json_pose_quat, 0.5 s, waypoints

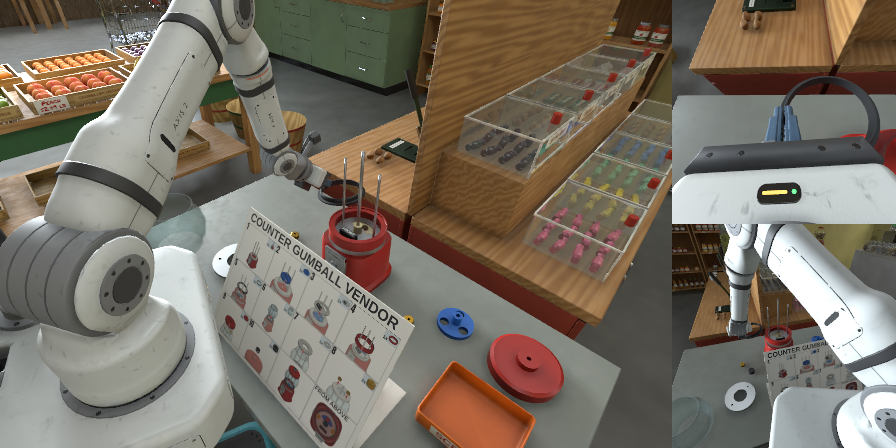R 547 459 159, 68 32 -66, 43 -90 1, 3. Base. Camera 191 -361 722, 34 70 -63, 91 -42 2
{"arm": {"position": [0.547, 0.459, 0.159], "rotation": [0.088, -0.888, -0.201, -0.403], "gripper": 0.003}, "base": [0.000, 0.000, 0.000]}

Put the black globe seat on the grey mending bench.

{"arm": {"position": [0.540, 0.489, 0.049], "rotation": [0.063, -0.898, -0.146, -0.410], "gripper": 0.000}}
